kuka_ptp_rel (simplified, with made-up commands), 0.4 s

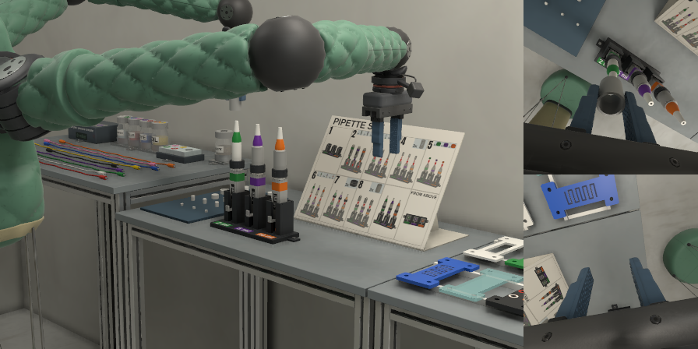R joints 123 70 -122 101 -80 87 -67, 731 -547 274, 0 0 -100, -100 -7 0, 46. L joints 116 24 -108 99 112 -80 -88, 751 -21 338, 0 0 -100, 40 -92 0, 30. Torso joints 707. Camera -619 -1731 591, 64 74 -20, 76 -65 0

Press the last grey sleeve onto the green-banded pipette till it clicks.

R: PTP_REL {A1 0.06, A2 0.05, A3 0.01, A4 0.13, A5 -0.04, A6 0.03, A7 0.08}
L: PTP_REL {A1 -0.79, A2 -0.29, A3 -0.02, A4 0.43, A5 -0.81, A6 0.61, A7 0.80}
L: GRIP(0.3)
